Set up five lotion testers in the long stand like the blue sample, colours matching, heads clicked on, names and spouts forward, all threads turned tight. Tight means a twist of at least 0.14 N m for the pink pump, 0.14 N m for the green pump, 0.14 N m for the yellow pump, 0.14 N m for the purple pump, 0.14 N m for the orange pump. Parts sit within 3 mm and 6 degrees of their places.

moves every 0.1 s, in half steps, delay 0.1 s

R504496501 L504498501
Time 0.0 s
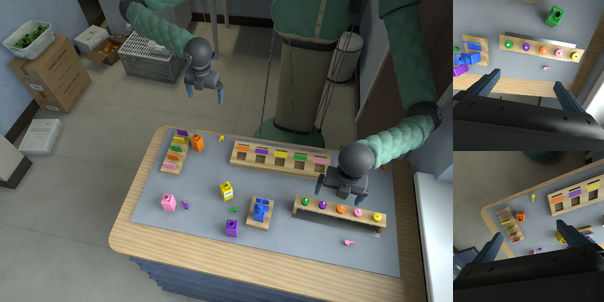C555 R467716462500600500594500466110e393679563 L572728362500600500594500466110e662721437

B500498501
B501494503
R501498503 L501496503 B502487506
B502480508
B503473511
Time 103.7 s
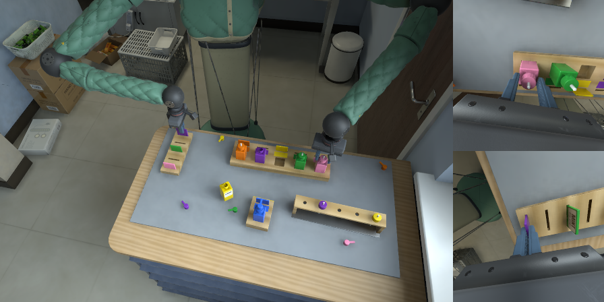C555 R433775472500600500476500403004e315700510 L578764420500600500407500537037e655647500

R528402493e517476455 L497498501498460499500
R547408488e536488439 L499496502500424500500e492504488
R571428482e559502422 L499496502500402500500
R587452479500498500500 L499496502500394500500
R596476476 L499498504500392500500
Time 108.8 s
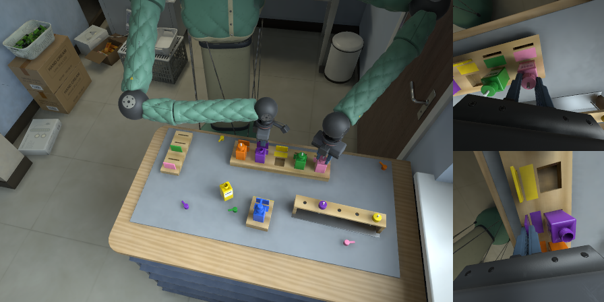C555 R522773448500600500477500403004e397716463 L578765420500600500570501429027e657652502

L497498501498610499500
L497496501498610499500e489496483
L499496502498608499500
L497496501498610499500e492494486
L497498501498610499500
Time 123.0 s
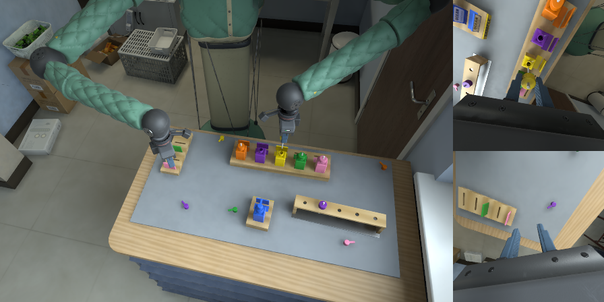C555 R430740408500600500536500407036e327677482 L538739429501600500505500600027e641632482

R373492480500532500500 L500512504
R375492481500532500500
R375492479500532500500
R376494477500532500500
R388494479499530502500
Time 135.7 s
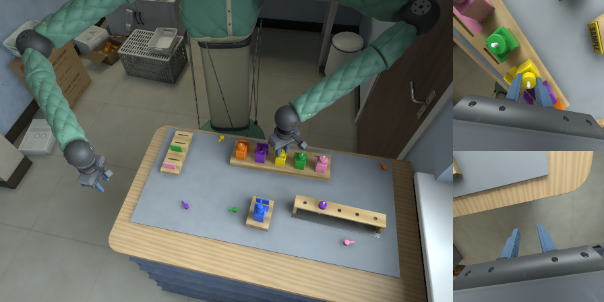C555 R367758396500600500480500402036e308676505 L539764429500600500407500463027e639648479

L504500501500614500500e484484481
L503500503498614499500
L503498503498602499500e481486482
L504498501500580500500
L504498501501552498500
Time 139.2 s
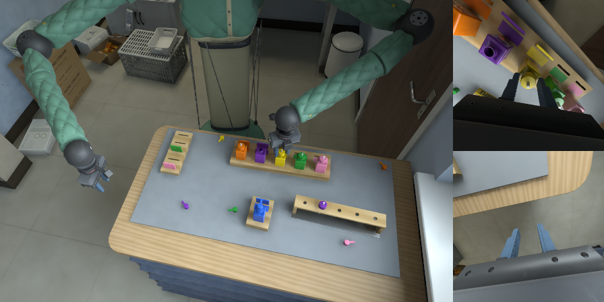C555 R367758395500600500480500402036e308677505 L539764429500600500595500532037e643661484

L501498503500388500500e496526500
L501498503498386499500
L501496503498388499500e494518498
L503498503500404500500
L502496501499422502482
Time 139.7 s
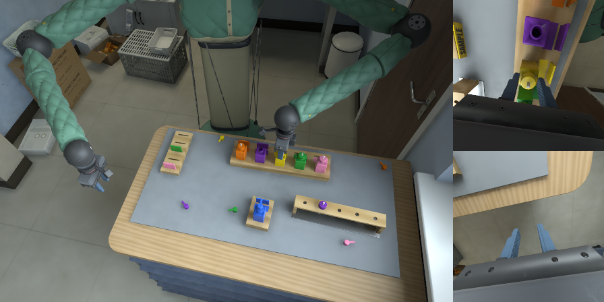C555 R367758396500600500480500402036e308677506 L539764429500600500522500597037e644667487

L501500503500454500500
L501498503500482500500
hold
L501498503500504500500e492496488
L501498503498534499500e490492486
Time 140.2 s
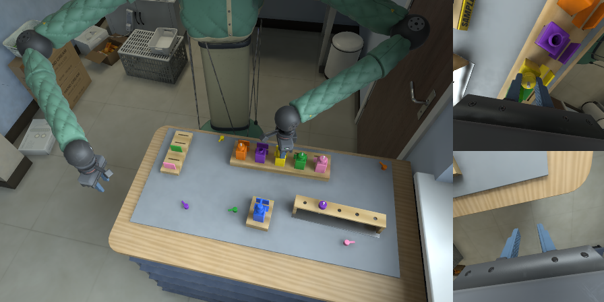C555 R367758396500600500480500402036e308677505 L539764429500600500493500600027e644669488

L501498503498570499490
L502498501500598500500e487488482
L502498501500610500500
L501498503500614500500e487486482
L501498503500614500500
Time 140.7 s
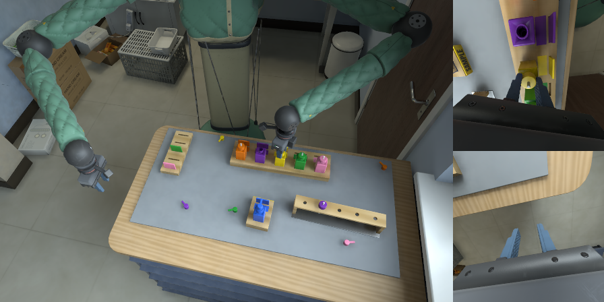C555 R367758395500600500480500402036e308677505 L539765429500600500564500577027e643665486

L501498503500614500500e484482479
L503498503500616500500
L503498503501614498500
L503498503501616498500e484484479
L504498501501614498500
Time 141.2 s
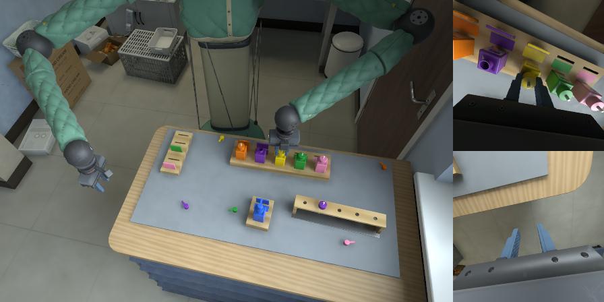C555 R367758396500600500480500402036e308677506 L539765429500600500599500483027e643661484

L504498501500616500500e485484482
L504498501498616499500
L504498501499614497500e482482478
L504498501499616497500
L504498501498614499500e484482481
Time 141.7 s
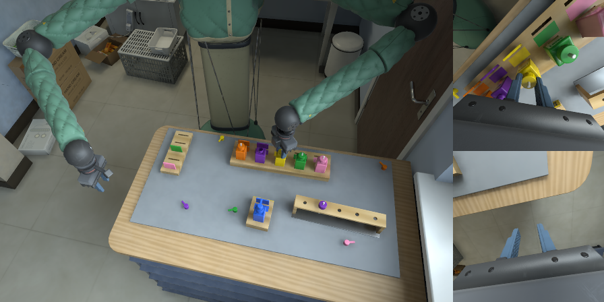C555 R367758396500600500480500402036e308677506 L539765429499600500532500405027e641655482

L504498501498614499500
L504498501499614497500
L504498501499614497500e482488480
L504498501498612499500
L504498501500614500500e482482480
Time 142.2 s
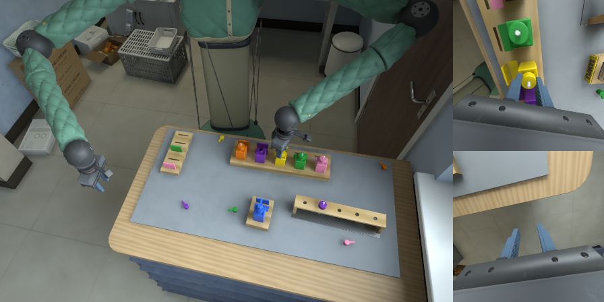C555 R367758396500600500480500402036e308676505 L539765429500600500433500425027e639650479

L504498501501614498500
L502498501499614497500e481480478
L503498503498618499500
L504498501498618499500
L504498501500606500500e483486483
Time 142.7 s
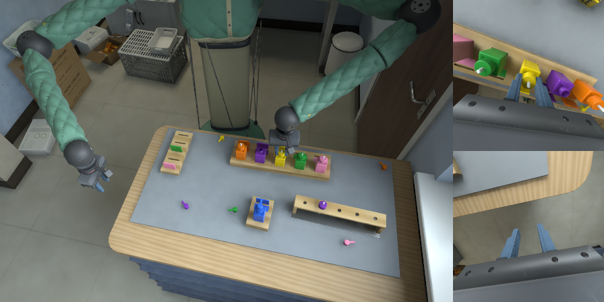C555 R367758395500600500480500402036e308677506 L539765429499600500402499521027e637645477

L504498501501586498490
L504498501499556497500
L503498503
L504498501500508500500
L504498501500504500500
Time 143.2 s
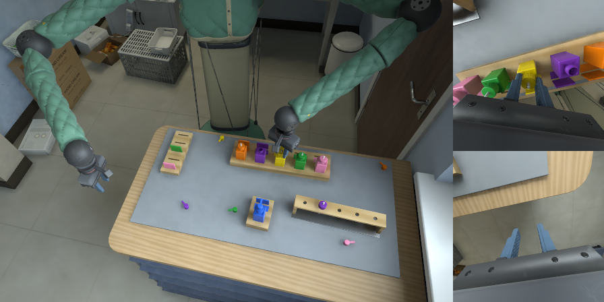C555 R367758396500600500480500402036e308676505 L539765429500600500425500567027e636642476

hold
hold
R490494515500502500500 L504498501498502499510
R476490530
R455484552500504500500
R438480569500506500500 L501494503
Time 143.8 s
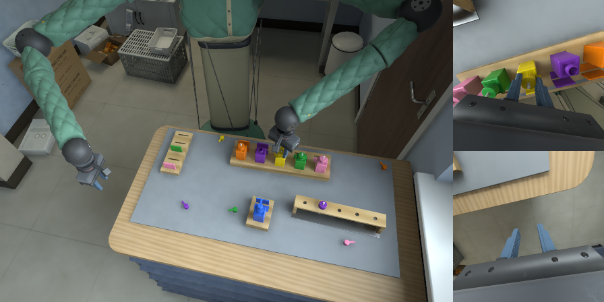C555 R364757398500600500479500402036e306675509 L539765429499600500426500567028e636643476

R423478585500508500500 L501480503
R416476592500508500500 L501460503
R416474592500508500500 L502432501500498500500e499466502
R417474591500508500500 L503410497500496500500
R416476592500508500500 L511396487500486500500
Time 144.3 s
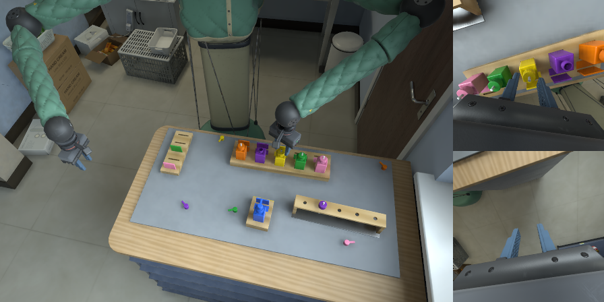C555 R345752419500600500473500404036e293667532 L539757429500600499426500567037e638638478

R417476591500508500500 L518400475502474501500
R417474591500508500500 L526418459502460501500e502470507
R420476589503508499500 L535448447500448500507e494482498
R417476591503508499500 L546476428500430500500e492494493
R417476591500508500500 L554496413500416500500e487506484
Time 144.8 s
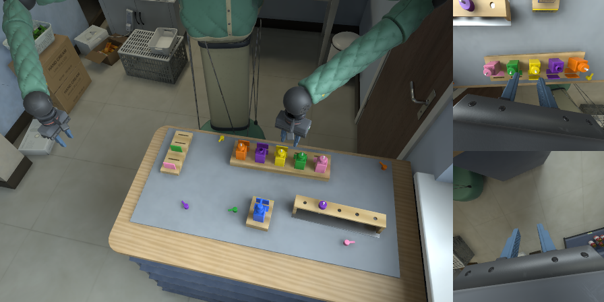C555 R322746443500600500465500406036e285654560 L544735421500600500410500543038e642629484

R414476592500508500500 L559506400500406500500e479510475
R420476589500508500500 L558508402500406500500e473514469
R419484591502508501500 L560510403500404500500e471512468
R422496588502508501500 L558512407498406499500e468516465
R433520575500506500500 L555518410499412497500e463518461
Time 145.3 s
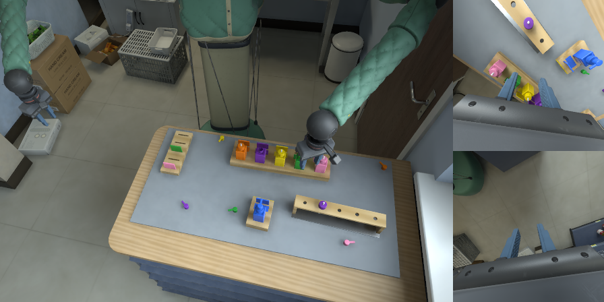C555 R299741467500600500459500409036e284640585 L558736395499600501408500462044e639630480

R446542559500504500500 L550528418499422497500e460526457
R467558537 L536548437500440500500e462532460
R484560520500502500500 L530568454498456499500e462540460
R496548509 L518574475498474499500e469542469
R502532507 L511568489498486499500e473538475
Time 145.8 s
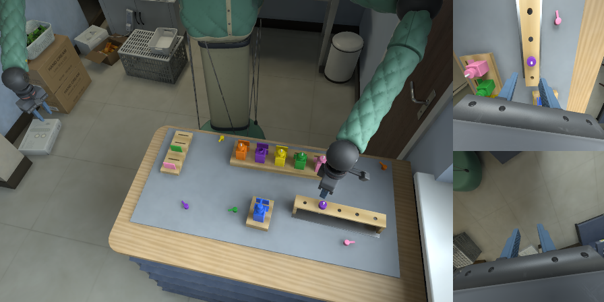C555 R286753480501600500455500411036e285636591 L570746375500600501449500414044e632637472

R503510503499500502500 L504546500
L503528503
L502512505
hold
hold
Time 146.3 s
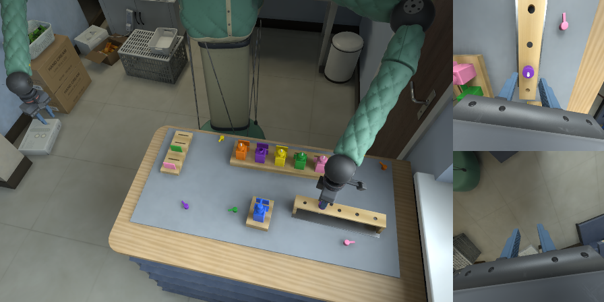C555 R286758481500600500455500411036e285638591 L571759374500600500455500411044e629642470

R502498501 L502498501
hold
hold
R516492491500502500500 L503514503
R534486478 L503532503
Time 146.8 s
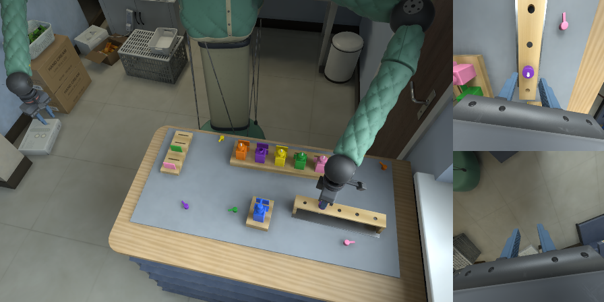C555 R286758480500600500455500411036e285638590 L571759374500600500455500411044e629642470

R559480458500504500500 L504544501
R577476441500506500500 L504542500e475526480
R593472428500508500500 L502532501
R598472426500508500500 L501518503500498500479
R600472426499508502500
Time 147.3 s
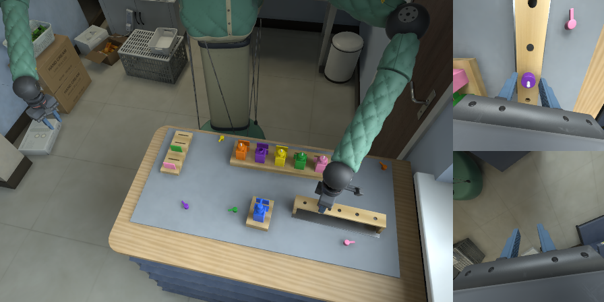C555 R302753467500600500451500413036e284642581 L571769374500600500455500411044e627647467

R603468425500508500500
R603466423500508500500
R601470425500508500500 L501498503500500500494
R603470423498508499500
R604470422498508499500e521542386 L501496503
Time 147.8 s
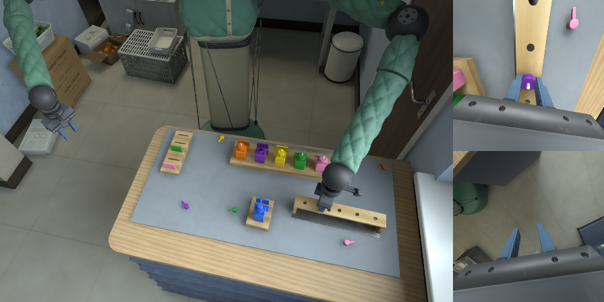C555 R328746447500600501444500417036e285654561 L571769374500600500455500410027e627648467

R602476423500508500500e526540384 L503482503
R603482419500508500500 L503464503
R591506434500506500500 L502450501e495480496
R570536451500506500500 L500448504e495482496
R545556470 L500442504e498482499
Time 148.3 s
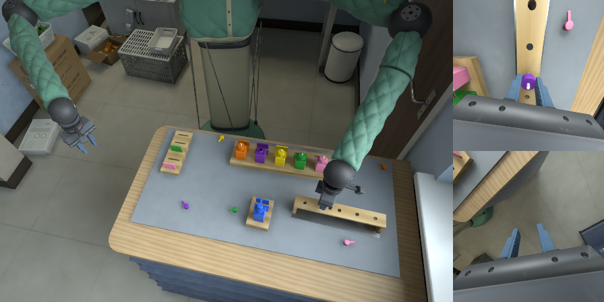C555 R354743427500600501439501421036e291664535 L571764373500600500455500410027e628645469

R525564484497502501500 L500444504e495484496
R510552495 L500452504
R502532501 L499460504500498500500
R501516503 L496472511500488500500
L489476519500472500500
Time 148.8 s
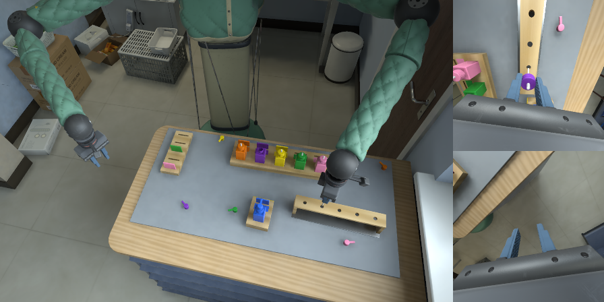C555 R360757422500600500437500422036e295670527 L571751374500600500456500410027e631638471

L477476532500452500500e493488495
L467476543500434500500e491480495
L460474551500420500500e491480495
L453474557499412502500e496484499
L452472561499408502500e496484499
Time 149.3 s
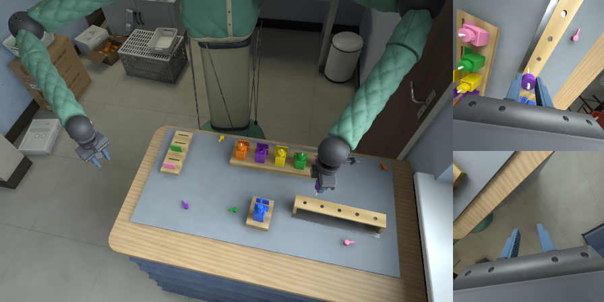C555 R361758422500600500437500422036e296671527 L564745382501600500503500400027e633633474

L454474560502408501500e491482495
L455474558502406501500e488486491
L452476559502406501500e488486491
L453476557502408501500e488486491
L452474559502406501500e486480491
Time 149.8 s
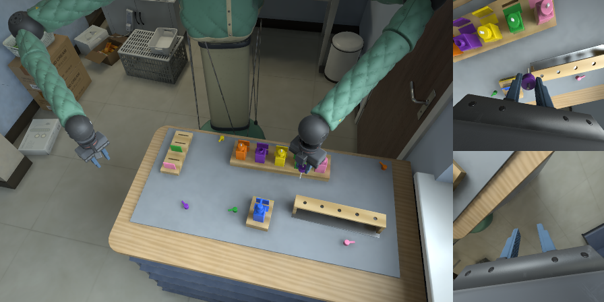C555 R360758422500600500437500422036e296671527 L550739398500600500577500437027e634626476

L452474559500406500500e486480491
L452472561500406500500e486482491
L453474562500408500500e483486487
L455474558500408500500e483484487
L455476558501408503500e482486487
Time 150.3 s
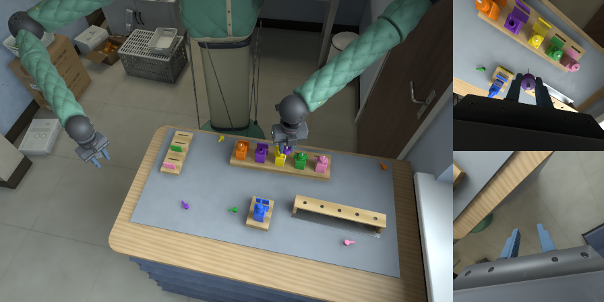C555 R360758422500600500437500422036e296671527 L537732413501600500599500517027e632620475

L452476559501406503500e477488483
L455478558500408500500e483506483
L455488558500410500500e491528484
L462506550500422500500e488532481
L471528538500438500500e478530473
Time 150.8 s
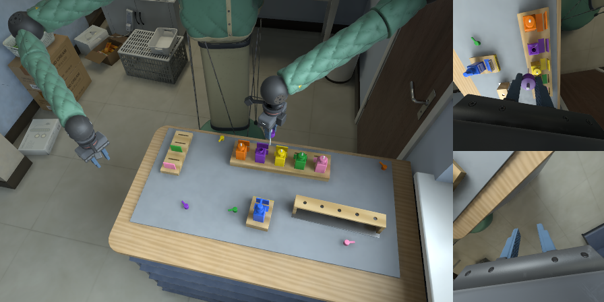C555 R360758422500600500437500422036e296671527 L524728428500600500553500585027e630619474

L481550529500454500500e473532469
L489562519499472502500e474542471
L494558511499488502500e488554481
L500544506e496558488
L503526503500498500500e502548494
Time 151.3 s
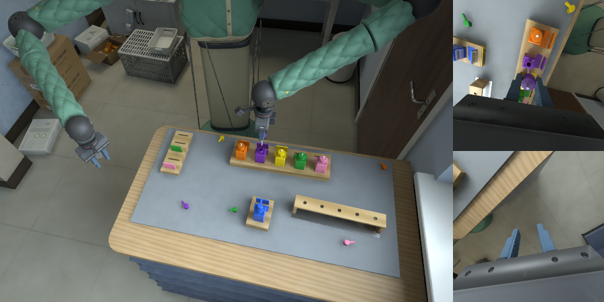C555 R360758422500600500437500422036e296671527 L518740434500600500519500598027e626628469

Le498526495
hold
hold
L501498503
L501504503
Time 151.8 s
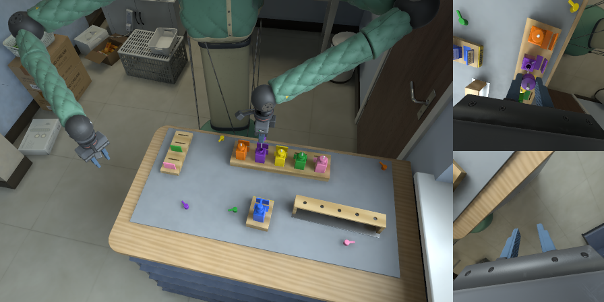C555 R360757422500600500437500422036e296671527 L519744434500600500518500598027e627634469

L501518503
L501536503
L501556503e478530479
Re507508488 L501562503e479542482
L501556503e491560490
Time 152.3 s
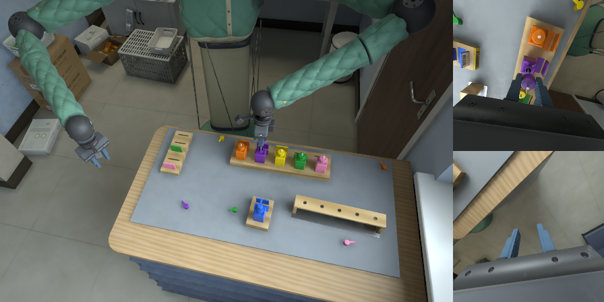C555 R361758422500600500437500422036e296670527 L518752434500600500518500598027e626638467

Re507514488 L502546505e498566499
R501492503500500500500 L503526503
R503496503 L504516501
L502510501
L501508503500514500500
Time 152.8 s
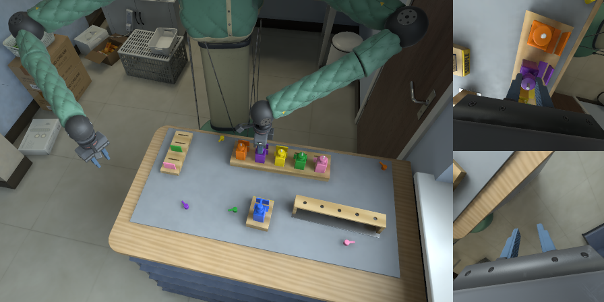C555 R360758422500600500437500422036e296671527 L518762434500600500518500598027e626648467

L501504503500548500500
L503502503500580500500e487490489
L503502503500600500500e480480484
L503502503500610500500
Re507508488 L503502503500614500500e480480484
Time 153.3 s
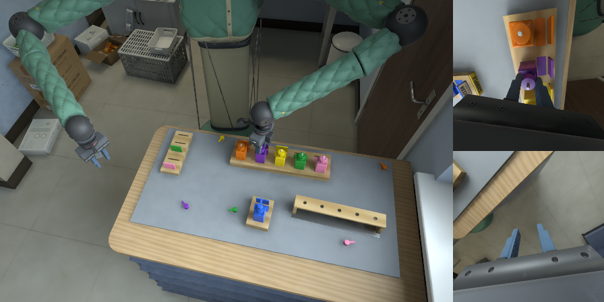C555 R361758422500600500437500422036e296671527 L518763434500600500555500583027e624646465

L503502503500612500500
L503502503500612500500e480482486
Re505502487 L504502501500612500500e478478483
L504502501500614500500
L504502501500614500500e475476482
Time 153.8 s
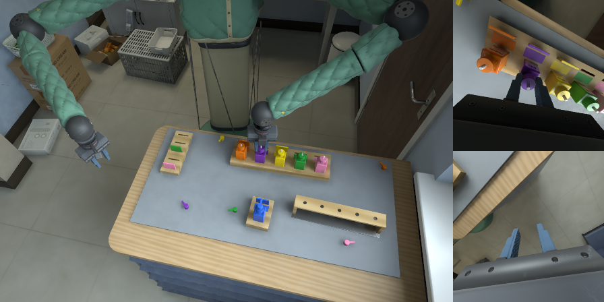C555 R361758422500600500437500422036e296672527 L519763435500600500599500486027e621640463

L506502502500614500500
L504500501500612500500e474480484
L504500501500610500500
L504500501500614500500e475484486
L504500501500612500500
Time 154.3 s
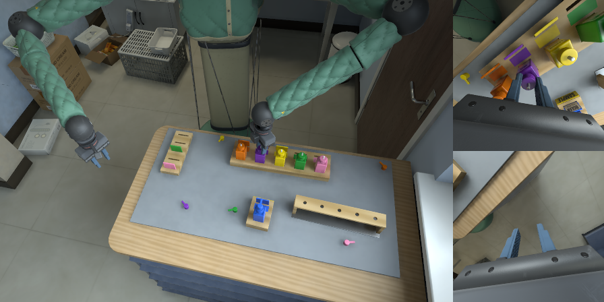C555 R360758422500600500437500422036e296671526 L519764434500600500537500407027e617633461

L502500501498612499500e472480483
L502500501500610500500
L502500501500612500500e471484485
L502500501500610500500
L502500501500610500500e473486486
